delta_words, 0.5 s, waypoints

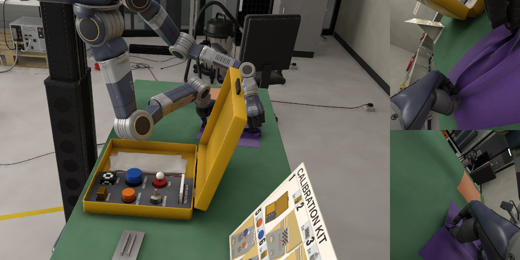R 85 740 1335, 26 97 0, 5 -2 100, 0, tips 15 39 123, 17 52 125, 7 45 63, -10 43 56, -22 41 51. L 274 756 1327, 26 97 -3, 6 2 100, 3, tips 15 -34 124, 16 -60 125, 7 -43 73, -10 -40 65, -21 -39 58. Base. Camera 771, 3 50 87, 100 -6 0

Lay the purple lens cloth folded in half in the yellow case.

R right 4 up 37 near 3t504531484i506470483m500500500r500500500l501500500 L down 1 open 1t500500499i500499500m500500500r500500500l500500500
